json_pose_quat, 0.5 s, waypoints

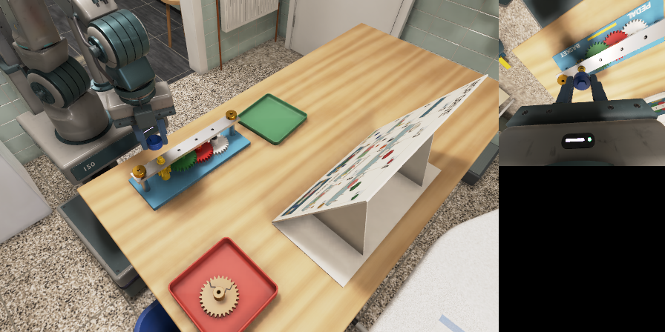R 440 25 140, 1 1 -100, 45 90 1, 30. Base. Camera 885 -177 617, -41 47 -78, 74 68 1
{"arm": {"position": [0.440, 0.025, 0.140], "rotation": [0.002, 0.229, 0.973, 0.006], "gripper": 0.030}, "base": [0.000, 0.000, 0.000]}

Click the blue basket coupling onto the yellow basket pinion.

{"arm": {"position": [0.441, 0.024, 0.096], "gripper": 0.000}}
